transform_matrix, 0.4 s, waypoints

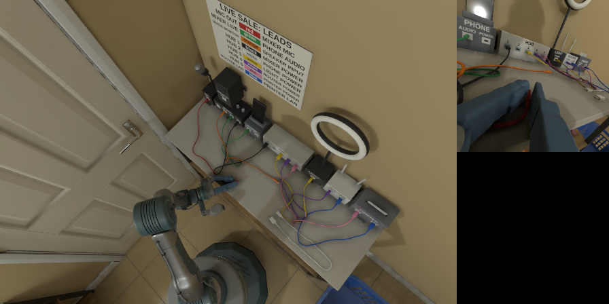R 499 90 868, 71 -69 -13, -70 -72 3, 8. Base. Camera 273 -177 2046, 27 28 -92, 45 -88 -14
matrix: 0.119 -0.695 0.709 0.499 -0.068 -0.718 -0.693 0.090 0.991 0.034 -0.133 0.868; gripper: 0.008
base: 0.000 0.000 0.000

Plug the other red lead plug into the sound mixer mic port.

matrix: 0.130 -0.697 0.706 0.497 -0.065 -0.716 -0.695 0.091 0.989 0.044 -0.139 0.888; gripper: 0.006
